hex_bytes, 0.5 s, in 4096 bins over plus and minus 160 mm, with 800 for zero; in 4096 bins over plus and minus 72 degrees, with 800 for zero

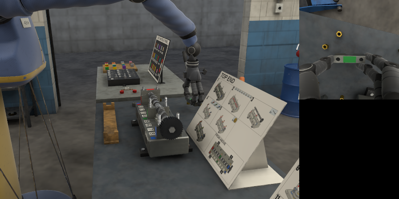R 215 454 1359, 1 100 1, 33 0 -95, 73, tips 0 -53 176, 15 53 178, -15 32 176. Base. Camera 513, -1 31 95, 100 2 0

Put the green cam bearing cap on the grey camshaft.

59E9FE4987FD8049E999D8007B081180082180480081C7FF800800800
